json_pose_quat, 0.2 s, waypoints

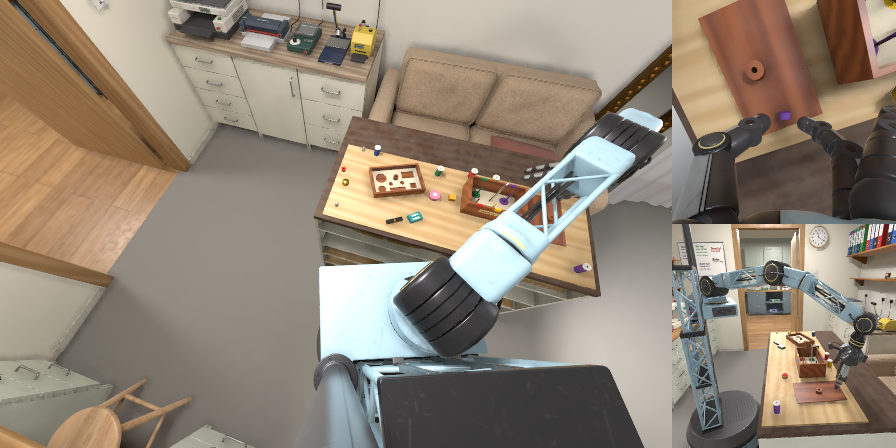R 519 -711 80, -22 18 -96, 67 75 -1, 35, tips 0 -30 176, 30 123 159, 0 28 178, -30 125 157. Camera 1 200 952, 43 -2 -90, -5 -100 0
{"arm": {"position": [0.519, -0.711, 0.080], "rotation": [0.134, -0.353, -0.925, -0.045], "gripper": 0.035, "thumb": [0.000, -0.030, 0.176], "index": [0.030, 0.123, 0.159], "middle": [0.000, 0.028, 0.178], "ring": [-0.030, 0.125, 0.157]}}

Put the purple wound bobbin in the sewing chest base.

{"arm": {"position": [0.517, -0.708, 0.070], "rotation": [0.162, -0.335, -0.927, -0.056], "index": [0.030, 0.125, 0.157]}}
